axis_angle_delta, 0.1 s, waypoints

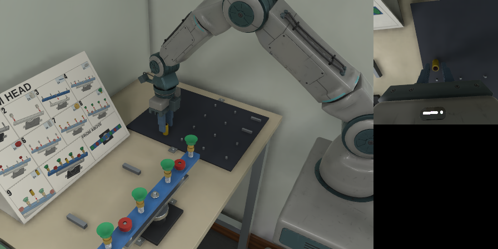R 614 -4 35, -1 1 -100, -1 -100 -1, 30. Base. Camera 97 761 738, 40 -69 -60, -86 -51 2

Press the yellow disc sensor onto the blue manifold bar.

position: 0.0 0.0 -0.7; rotation: -0.84 0.36 -0.40 0.4
base: 0.0 0.0 0.0
